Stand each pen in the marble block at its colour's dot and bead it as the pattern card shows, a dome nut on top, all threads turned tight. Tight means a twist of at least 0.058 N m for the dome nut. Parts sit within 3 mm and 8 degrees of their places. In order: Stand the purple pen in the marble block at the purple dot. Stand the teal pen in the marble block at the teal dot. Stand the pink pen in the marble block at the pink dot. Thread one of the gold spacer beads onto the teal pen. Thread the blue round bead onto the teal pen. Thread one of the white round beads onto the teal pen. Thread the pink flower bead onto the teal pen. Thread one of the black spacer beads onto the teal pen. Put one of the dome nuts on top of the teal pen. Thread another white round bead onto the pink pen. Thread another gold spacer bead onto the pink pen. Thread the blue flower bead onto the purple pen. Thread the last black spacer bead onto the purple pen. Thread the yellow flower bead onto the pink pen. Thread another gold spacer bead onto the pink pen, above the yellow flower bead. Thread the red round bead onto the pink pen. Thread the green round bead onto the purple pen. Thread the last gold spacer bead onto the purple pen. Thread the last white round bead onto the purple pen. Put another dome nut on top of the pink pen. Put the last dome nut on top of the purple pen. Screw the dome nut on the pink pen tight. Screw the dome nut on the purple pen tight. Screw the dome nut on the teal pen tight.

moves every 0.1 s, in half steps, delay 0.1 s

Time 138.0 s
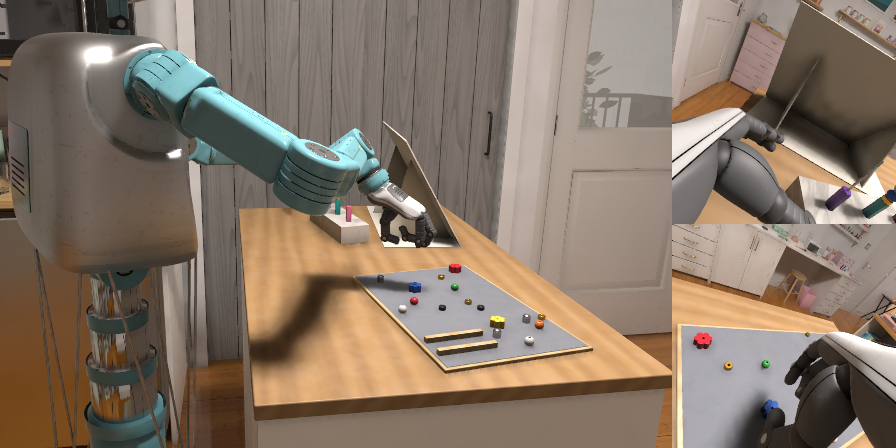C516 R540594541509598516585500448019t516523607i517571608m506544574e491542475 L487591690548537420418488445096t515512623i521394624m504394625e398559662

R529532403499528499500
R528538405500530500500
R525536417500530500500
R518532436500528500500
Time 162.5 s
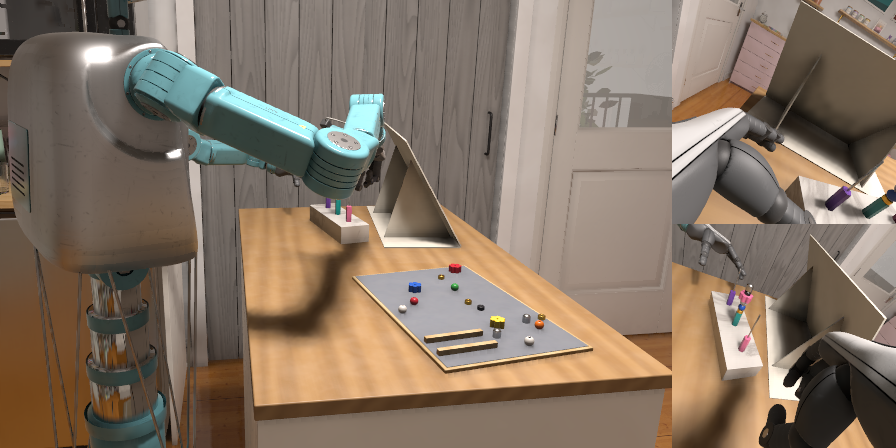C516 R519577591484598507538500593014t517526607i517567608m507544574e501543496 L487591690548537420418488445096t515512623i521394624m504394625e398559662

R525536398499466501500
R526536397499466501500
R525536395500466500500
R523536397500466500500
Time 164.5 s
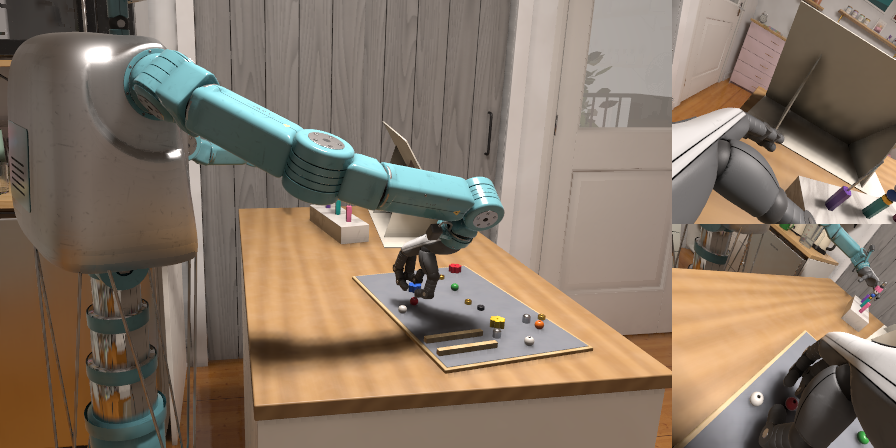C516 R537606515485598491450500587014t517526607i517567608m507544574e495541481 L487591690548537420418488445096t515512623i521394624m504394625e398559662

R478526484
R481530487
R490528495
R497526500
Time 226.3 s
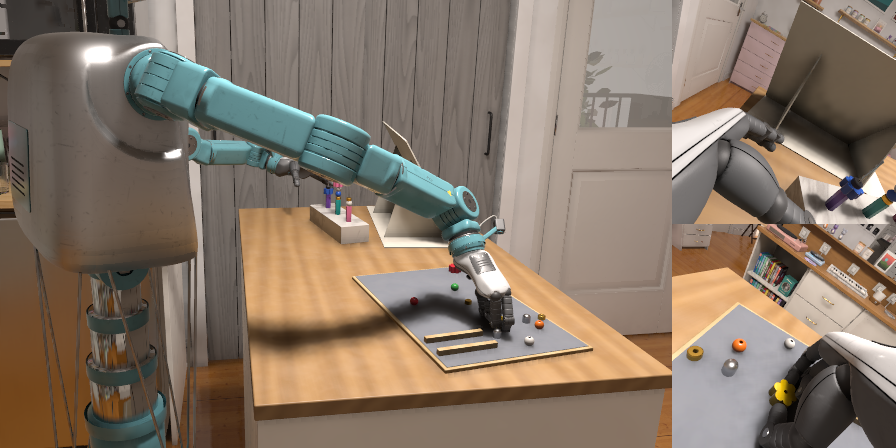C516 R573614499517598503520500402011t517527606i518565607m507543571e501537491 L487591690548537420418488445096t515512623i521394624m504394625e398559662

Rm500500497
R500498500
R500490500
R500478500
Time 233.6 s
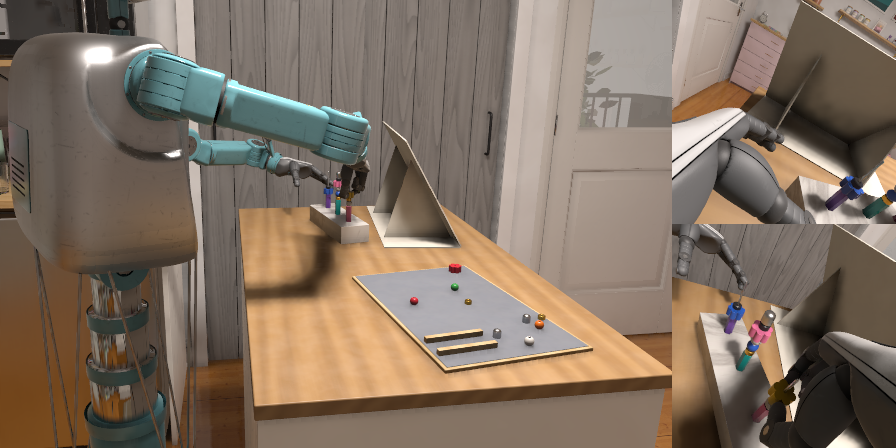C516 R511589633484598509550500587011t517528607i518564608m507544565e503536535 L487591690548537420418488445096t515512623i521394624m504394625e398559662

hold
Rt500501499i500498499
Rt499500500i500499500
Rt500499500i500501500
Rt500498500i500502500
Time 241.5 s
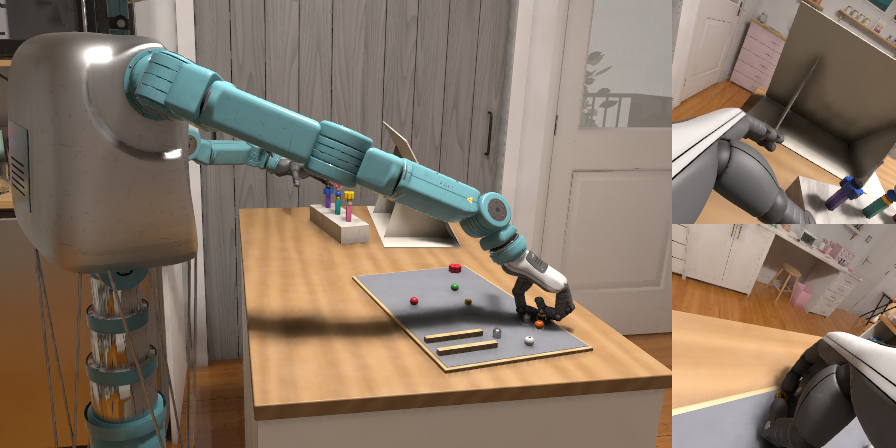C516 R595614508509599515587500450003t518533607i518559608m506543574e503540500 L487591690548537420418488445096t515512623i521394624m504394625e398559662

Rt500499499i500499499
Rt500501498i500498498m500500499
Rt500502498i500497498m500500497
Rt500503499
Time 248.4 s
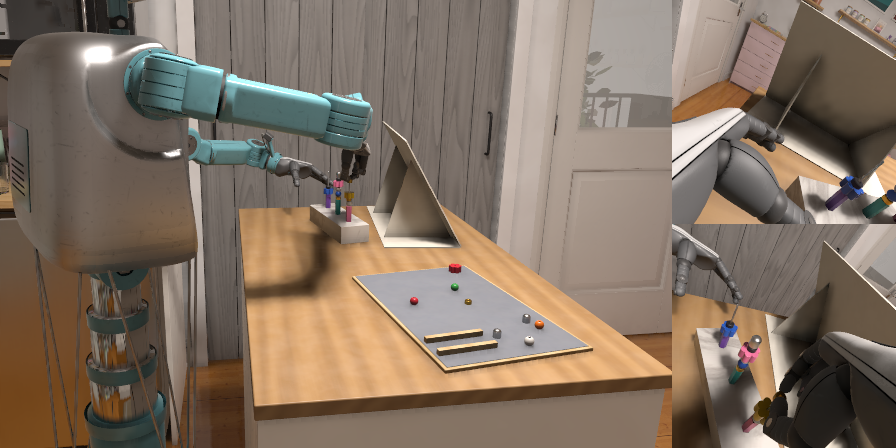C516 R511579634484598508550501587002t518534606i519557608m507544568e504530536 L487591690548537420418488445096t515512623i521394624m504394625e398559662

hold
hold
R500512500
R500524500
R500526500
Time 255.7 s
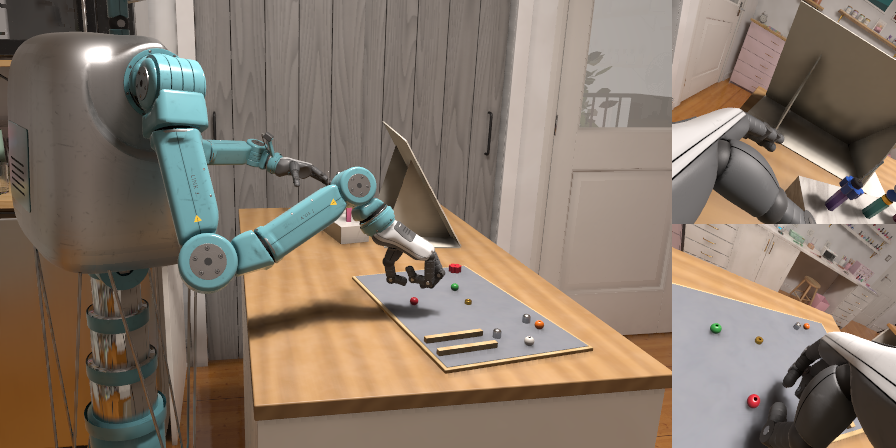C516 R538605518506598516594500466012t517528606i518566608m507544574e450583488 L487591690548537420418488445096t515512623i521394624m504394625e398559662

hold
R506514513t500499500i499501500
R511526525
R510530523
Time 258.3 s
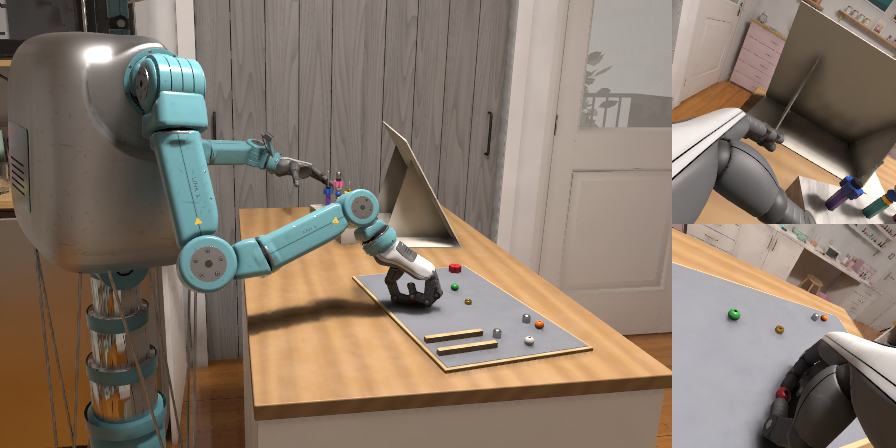C516 R540614522506598516594500466004t518533606i518559608m507544569e450585492 L487591690548537420418488445096t515512623i521394624m504394625e398559662

R499480501
R498462507500498500500m500500497
R496448520500492500500
R490440546500484500500e533492501
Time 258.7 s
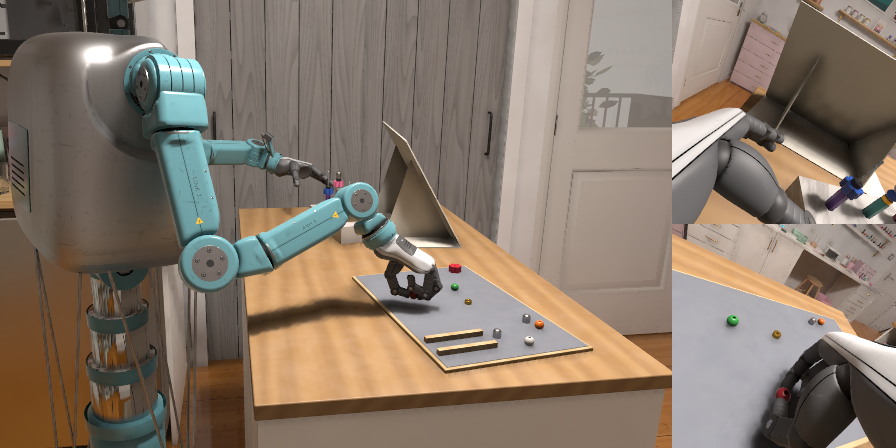C516 R540608523506598516594500467004t518533606i518559608m507544565e452584492 L487591690548537420418488445096t515512623i521394624m504394625e398559662

R486436571500474500500
R484436581500470503500
R483438587500468503500
R482448591500466500500
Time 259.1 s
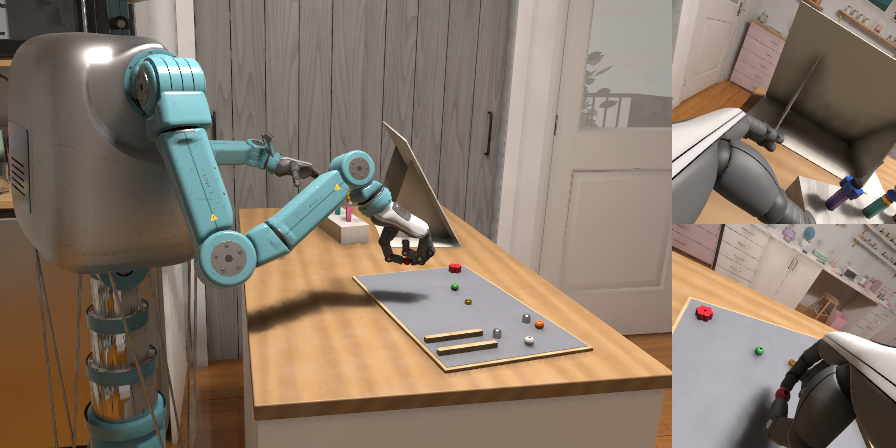C516 R536595538502599517599500485003t518533606i518559608m507544564e461582495 L487591690548537420418488445096t515512623i521394624m504394625e398559662

R480458592500464500500
R479466594501464501500
R480472598501464501500
R480476598503462500500
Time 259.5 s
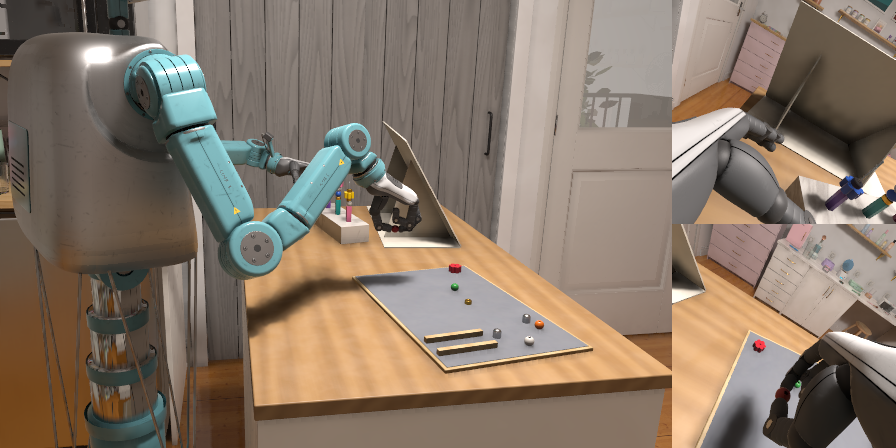C516 R531586558498599517599500511003t518533606i518559608m507544564e469580504 L487591690548537420418488445096t515512623i521394624m504394625e398559662

R480476598503462500500
R480476598500462500500
R480474598500462500500
R478474599501464501500
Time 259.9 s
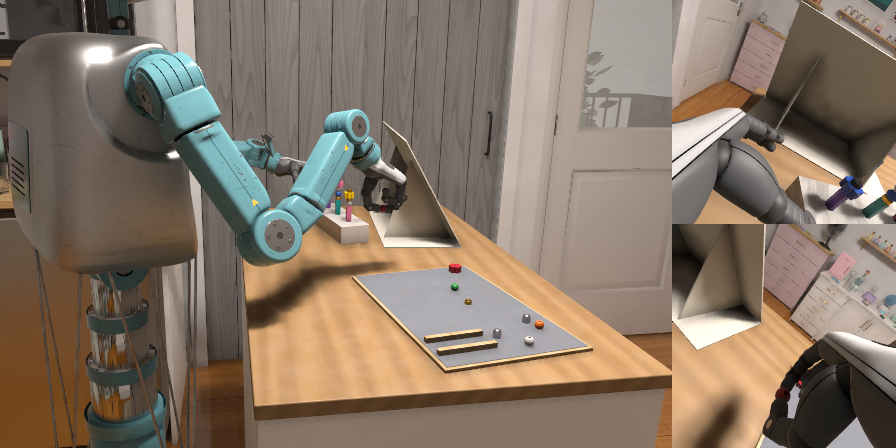C516 R527581579493599515592500538003t518533606i518559608m507544564e476577515 L487591690548537420418488445096t515512623i521394624m504394625e398559662

R478476599501464501500
R480476598501462499500
R480476598501462499500
R480480598503464500500
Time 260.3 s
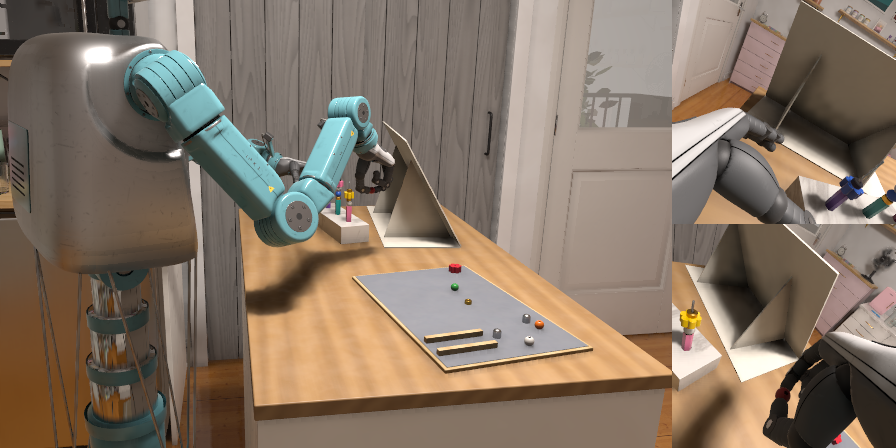C516 R522576600489599513578500562003t518533606i518559608m507544564e482571529 L487591690548537420418488445096t515512623i521394624m504394625e398559662

R480486598501464501500e522462552
R478500599503466500500e532454539
R478512596501468499500e532450530
R482518580501476499500e524458527
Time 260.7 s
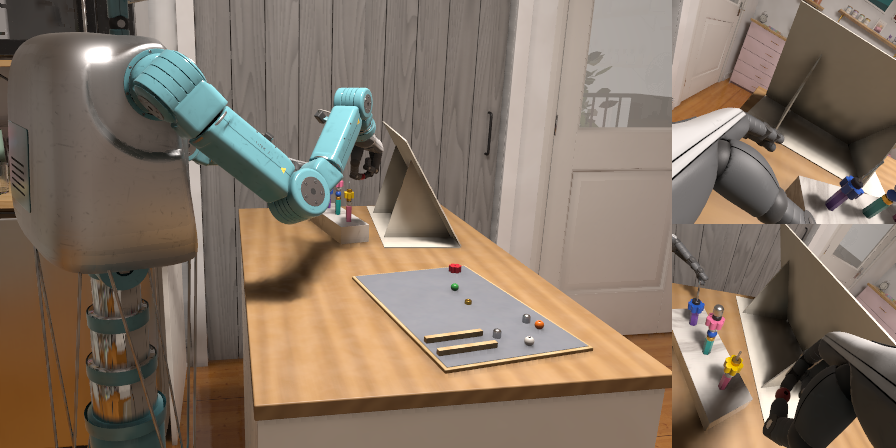C516 R517574621486599510560501580003t518533606i518559608m507544564e487562539 L487591690548537420418488445096t515512623i521394624m504394625e398559662

R488516562503482500500e516468524
R494510532e508484512
R498504510
hold
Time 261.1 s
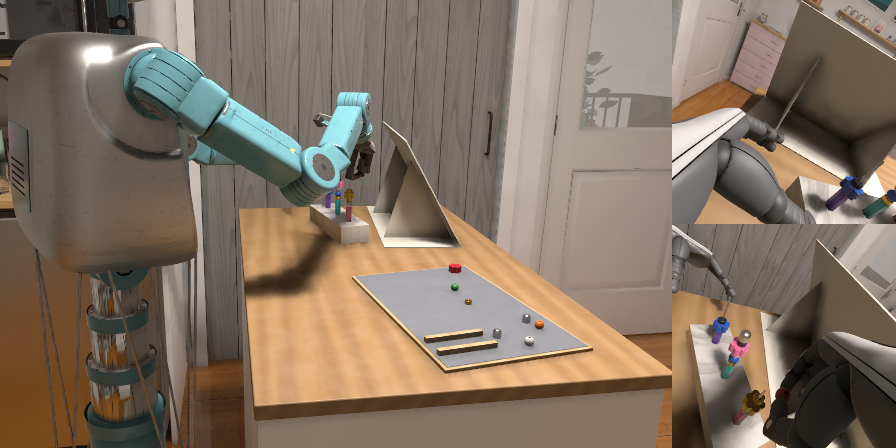C516 R514577631485599508550500586003t518533606i518559608m507544564e489557543 L487591690548537420418488445096t515512623i521394624m504394625e398559662

hold
R491502508e504496499
R481506514501498501500e507492499
R485506510e506494500
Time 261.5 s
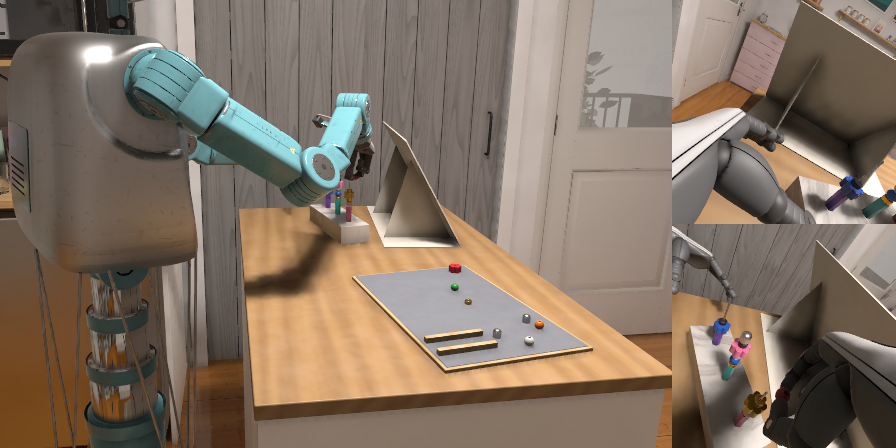C516 R513577632485598509550500586003t518533606i518559608m507544564e490557542 L487591690548537420418488445096t515512623i521394624m504394625e398559662

R494506502
R499506501
R500508500
R500508500
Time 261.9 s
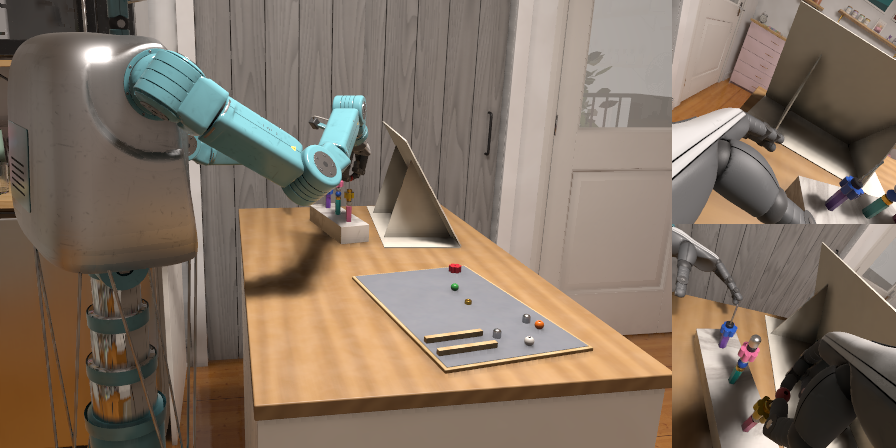C516 R511579633484598509550500587003t518533606i518559608m507544564e490557542 L487591690548537420418488445096t515512623i521394624m504394625e398559662

R500506500
hold
hold
hold
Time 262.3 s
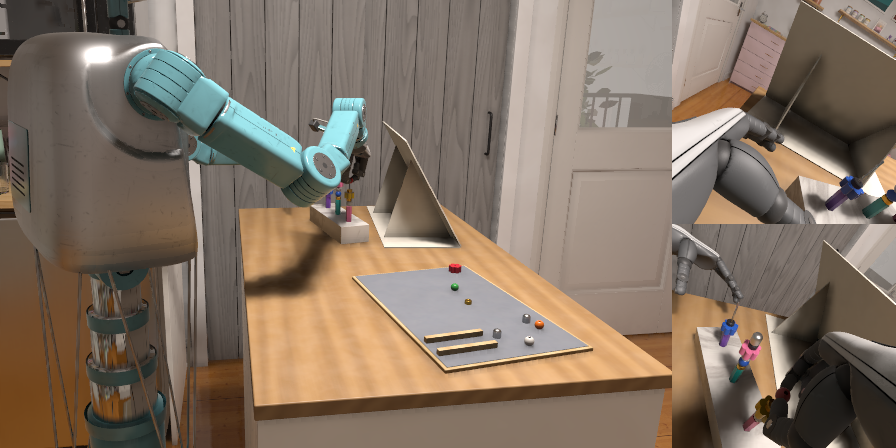C516 R511580633484598509550500587003t518533606i518559608m507544564e490557542 L487591690548537420418488445096t515512623i521394624m504394625e398559662

R500514500
R500526500
R500522500
hold
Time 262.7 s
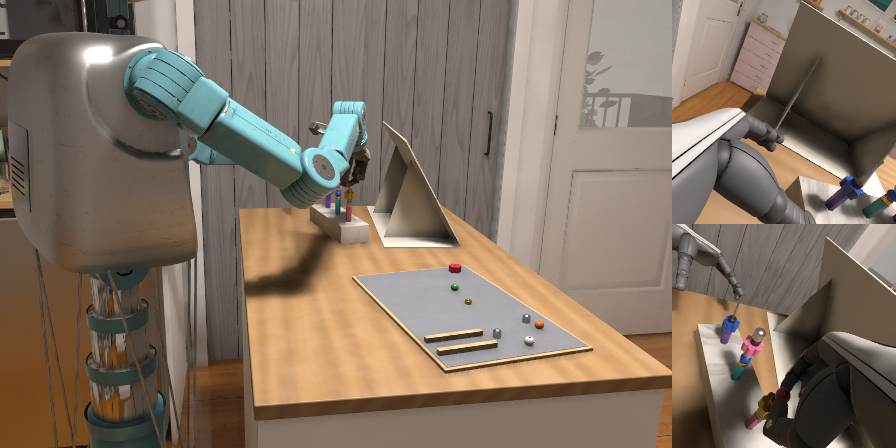C516 R511583633484598509550500587003t518533606i518559608m507544564e489559541 L487591690548537420418488445096t515512623i521394624m504394625e398559662

hold
hold
hold
Rt500501499i500498499
Rt499500500i500499500
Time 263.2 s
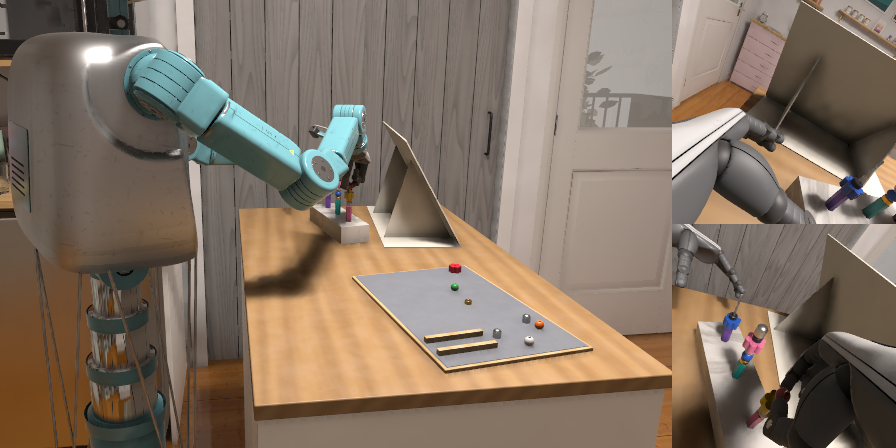C516 R511583633484598509550500587004t518533606i518559608m507544564e489559541 L487591690548537420418488445096t515512623i521394624m504394625e398559662

Rt500499500i500501500
Rt500498500i500502499
Rt500497501
Rt500496501i500503500
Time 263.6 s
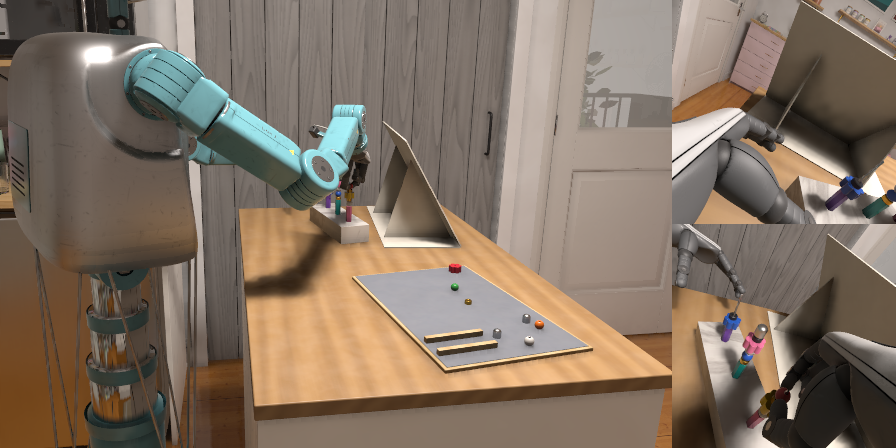C516 R511583633484598509550500587007t517531607i518561608m507544564e489559541 L487591690548537420418488445096t515512623i521394624m504394625e398559662

Rt500494501i499506500m500499504
Rt500497499m500500506
Rm500500506
Rm500500506
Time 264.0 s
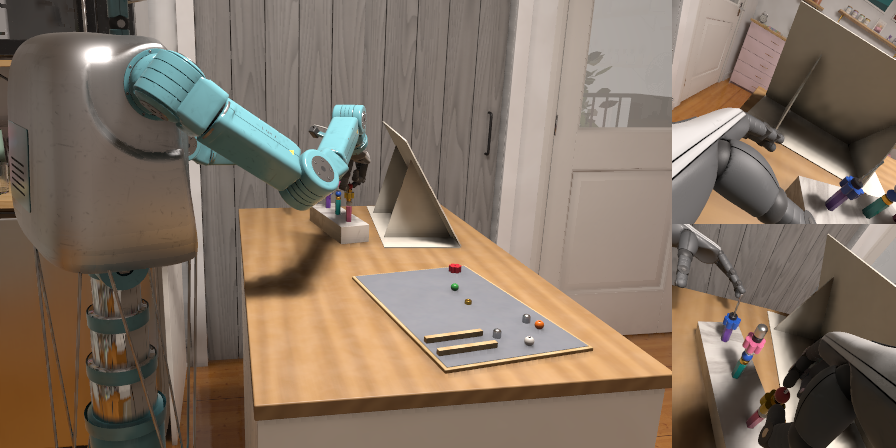C516 R511583633484598509550500587014t517526607i517567608m507544570e489559541 L487591690548537420418488445096t515512623i521394624m504394625e398559662

R500486500
R500460500
R500436500
R500426500m499500501
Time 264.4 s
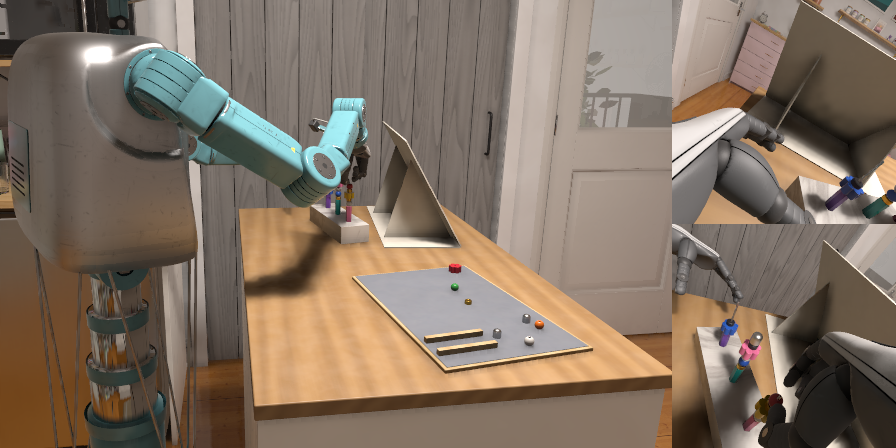C516 R512576633484598509550500587014t517526606i517567608m507543573e491556543 L487591690548537420418488445096t515512623i521394624m504394625e398559662

R503418497497502500500
R505408490497506500500
R508400485500510500500
R510394481500512500500
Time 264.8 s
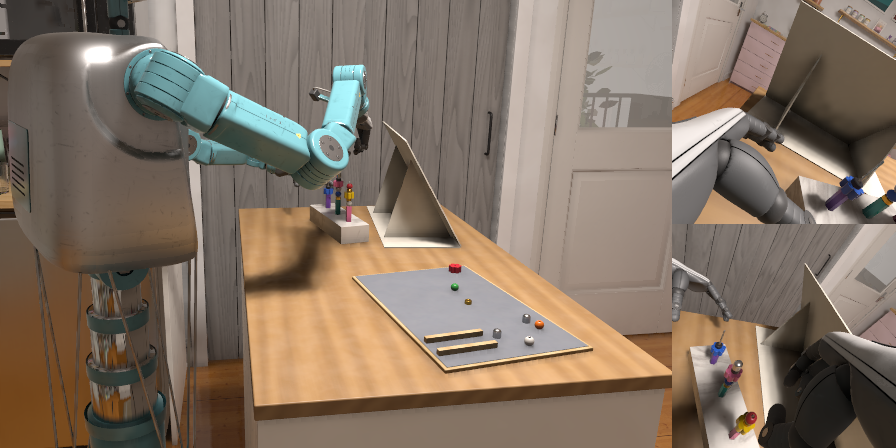C516 R513557632485598509553500585014t517526606i517567608m506543574e494547546 L487591690548537420418488445096t515512623i521394624m504394625e398559662

R514396474500512500500
R521402463500514500500
R532426442500514500500
R542458420499512501500
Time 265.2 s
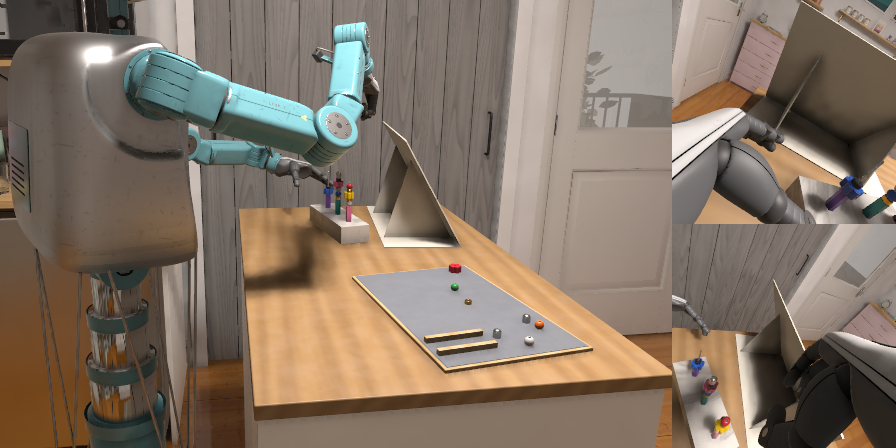C516 R517537624486598511562500579014t517526606i517567608m506543574e499537545 L487591690548537420418488445096t515512623i521394624m504394625e398559662

R551486407499512501500
R553498403500512500500
R553500403500510500500
R553500403499510501500
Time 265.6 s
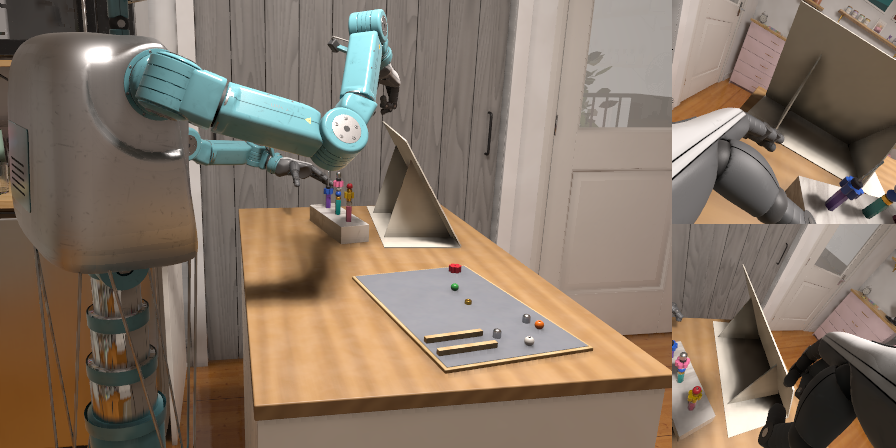C516 R528535603487598512568500573014t517526606i517567608m506543574e503539531 L487591690548537420418488445096t515512623i521394624m504394625e398559662

R553500403499512501500
R553502403500512500500
R553500403499510499500
R553500403499512499500
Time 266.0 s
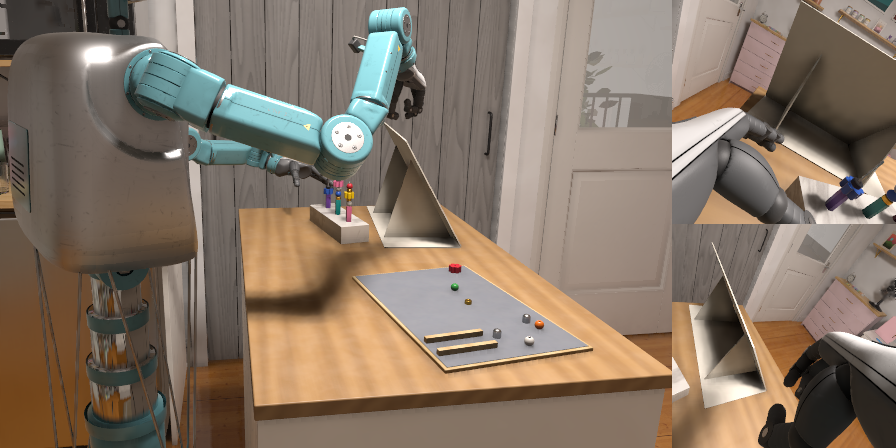C516 R540535583488598513574500567014t517526606i517567608m506543574e504540516 L487591690548537420418488445096t515512623i521394624m504394625e398559662

R551500404499512501500
R553500403499512501500
R553500403500510500500
R553500403500510500500
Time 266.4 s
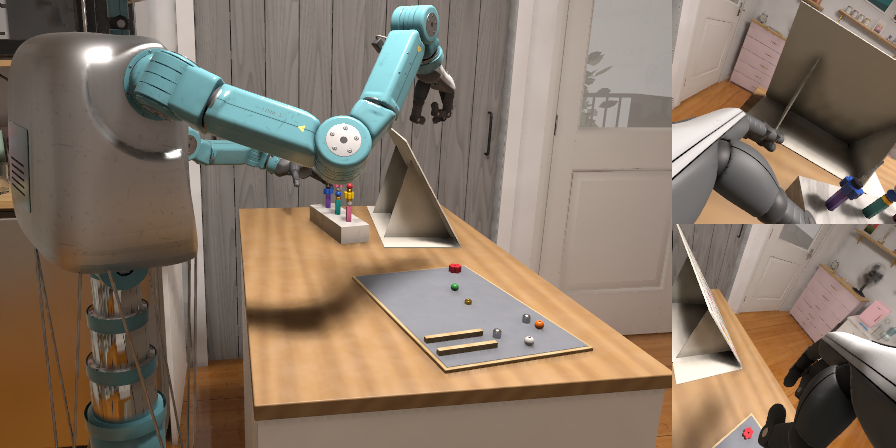C516 R552535562489598514579500561014t517526606i517567608m506543574e504539503 L487591690548537420418488445096t515512623i521394624m504394625e398559662

R550510405500512500500
R547526411499512499500
R538552429499510499500
R524582458
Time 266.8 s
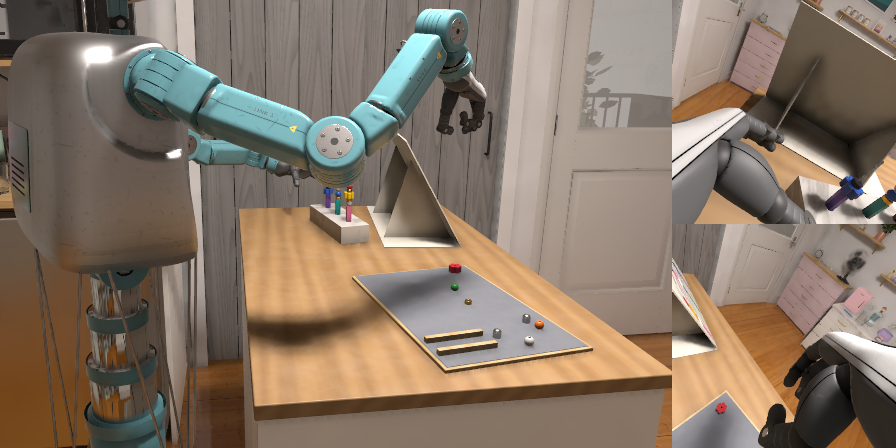C516 R562540544490598515584500555014t517526606i517567608m506543574e501539493 L487591690548537420418488445096t515512623i521394624m504394625e398559662

R511604479500504500500
R506610489
R505610490499502499500
R505610490499502499500
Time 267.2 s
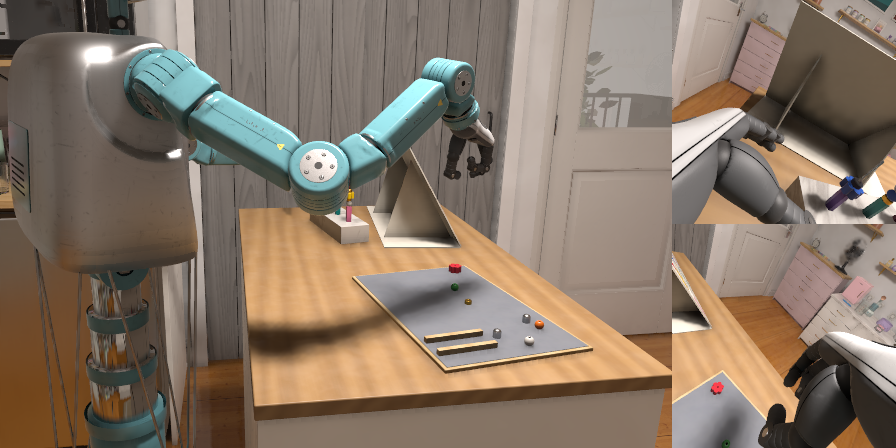C516 R564563540490598515585500553014t517526606i517567608m506543574e494550487 L487591690548537420418488445096t515512623i521394624m504394625e398559662

R505610490500504500500
R503610492
R503610492500502500500
R505610490
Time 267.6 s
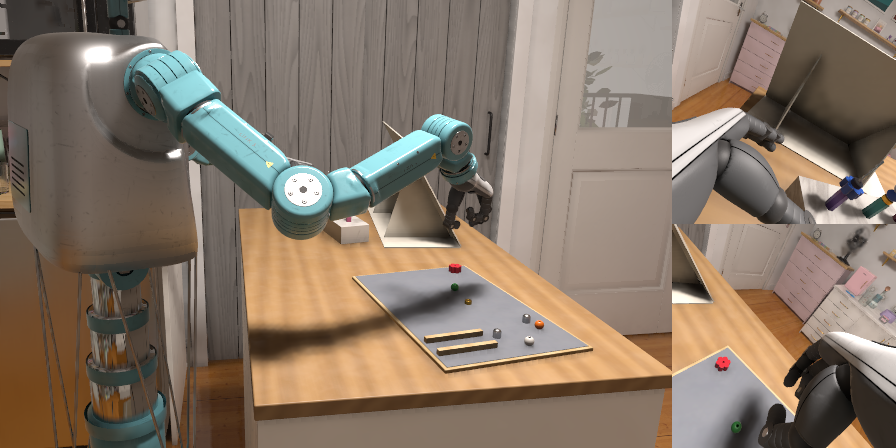C516 R564587538490598516586500551014t517526606i517567608m506543574e487559486 L487591690548537420418488445096t515512623i521394624m504394625e398559662

R506602492499502499500
R503588495
R502560496500502500500
R500528497500502500500
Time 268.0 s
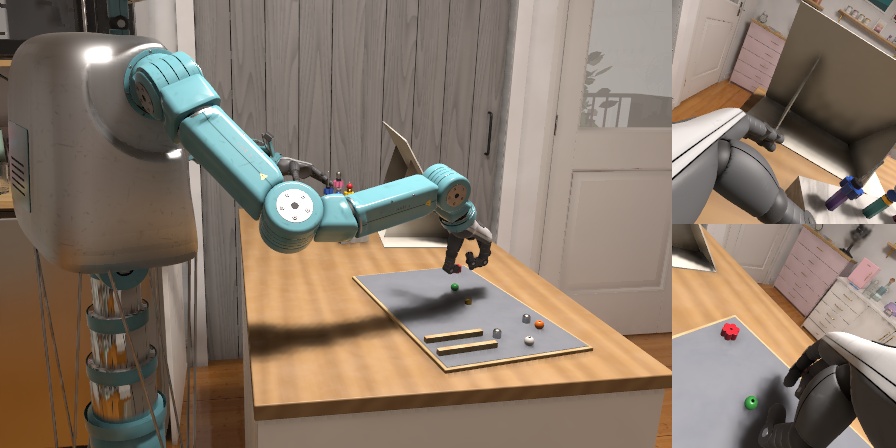C516 R565605537491598515586500550014t517526606i517567608m506543574e484564488 L487591690548537420418488445096t515512623i521394624m504394625e398559662

hold
hold
hold
R492510515
R484522527
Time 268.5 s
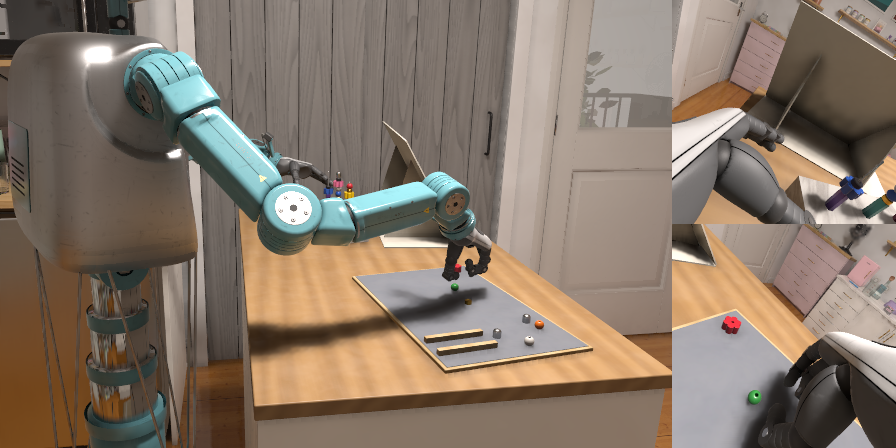C516 R565606537491598515587500550014t517526606i517567608m506543574e483565489 L487591690548537420418488445096t515512623i521394624m504394625e398559662

R484530525
R492528512499500499500
R497524505
R499520501
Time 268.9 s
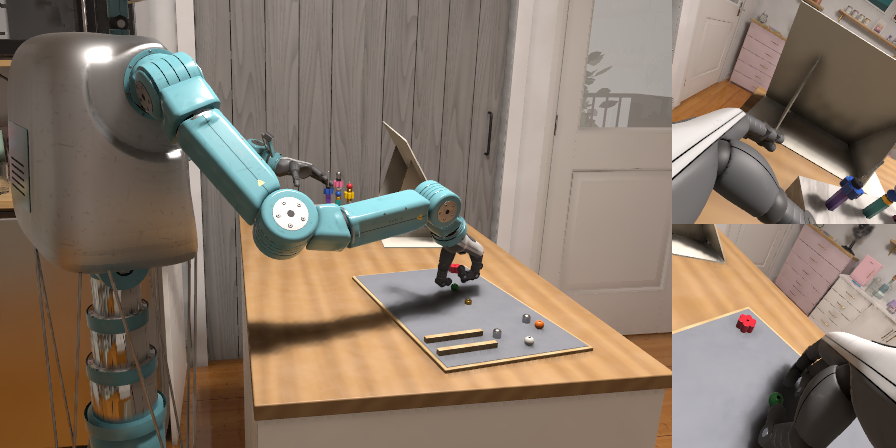C516 R563612541491599515587500550014t517526606i517567608m506543574e482567490 L487591690548537420418488445096t515512623i521394624m504394625e398559662

R500512500
hold
hold
Rt500503500i500497500
Rt500505500i500495500
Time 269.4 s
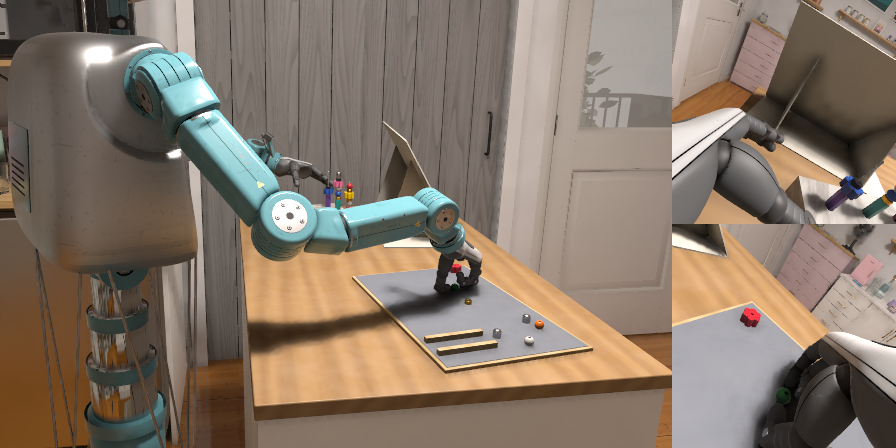C516 R563614541492599515587500550013t517527606i517567608m506543574e481568491 L487591690548537420418488445096t515512623i521394624m504394625e398559662

Ri501495500
Ri501495500
Rt500502500i501495500
Ri500495500
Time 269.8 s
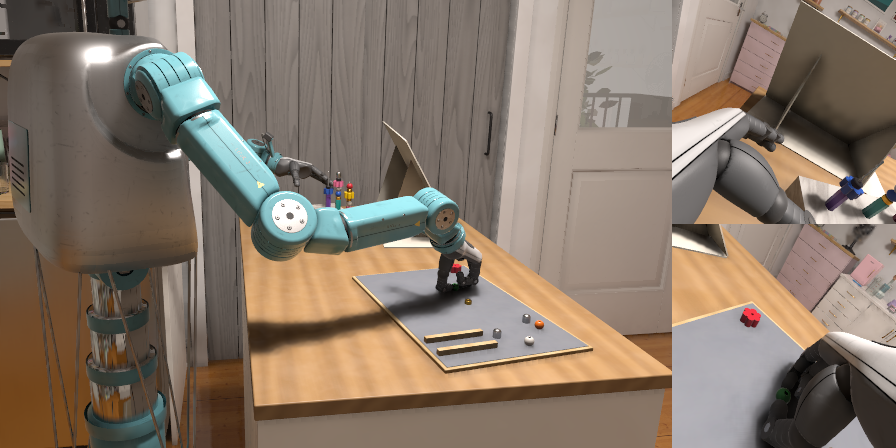C516 R563614541492599515587500550005t517532606i518561608m506543574e481568491 L487591690548537420418488445096t515512623i521394624m504394625e398559662

Rt500502500i500495500
Rt500499499i500499499
Rt501502498i501497497m501500497
hold
Rt501504499i501496499m500500497
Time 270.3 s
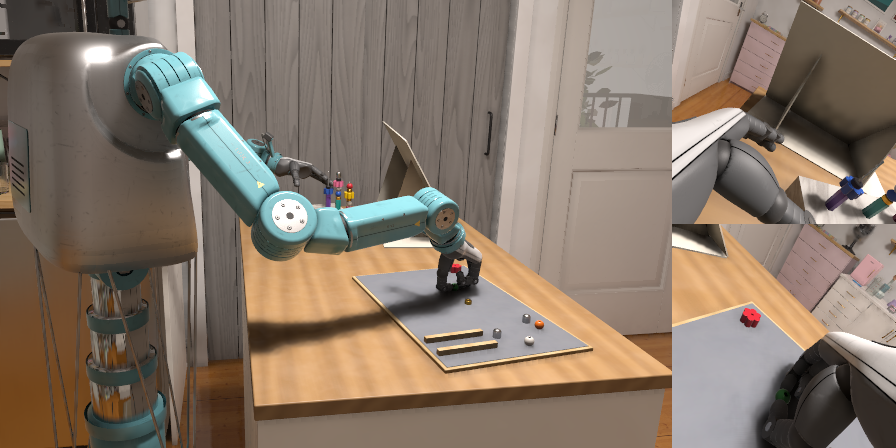C516 R563614541492599515587500550004t518532606i519559607m506543573e481568491 L487591690548537420418488445096t515512623i521394624m504394625e398559662

Rt500503499m500500497
Rm500500497
Rm500500497
Ri500496498m500500497
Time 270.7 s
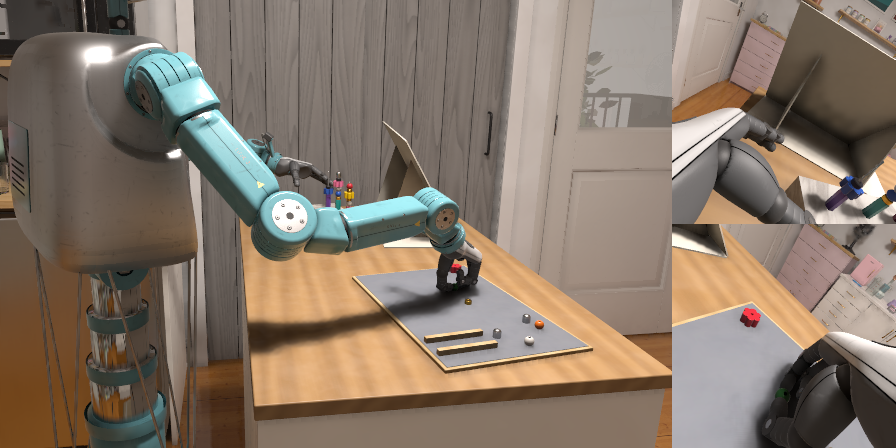C516 R563614541492599515587500550003t518533606i519559608m506543569e481568491 L487591690548537420418488445096t515512623i521394624m504394625e398559662

hold
R500492500m500501498
R500480500
R500458500
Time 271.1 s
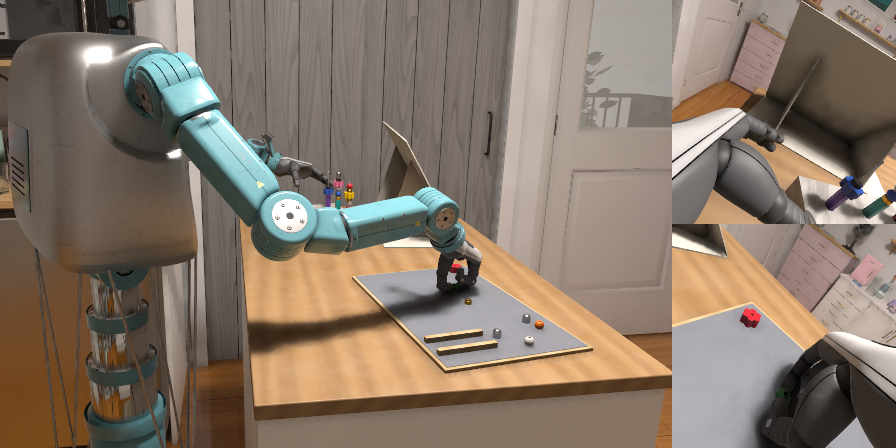C516 R562613541491599515587500550003t518533606i518559608m506544566e482567490 L487591690548537420418488445096t515512623i521394624m504394625e398559662

R500438503
R498416507
R497400508500498500500
R495392510500496500500
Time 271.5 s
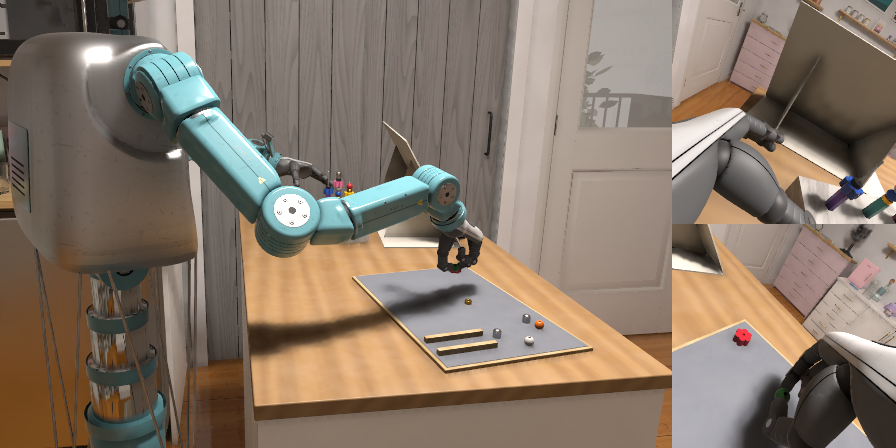C516 R562598542492599515587500550003t518533606i518559608m506544566e485563488 L487591690548537420418488445096t515512623i521394624m504394625e398559662

R495392512501496501500
R495392512500496503500
R495392512
R494390511500496500500
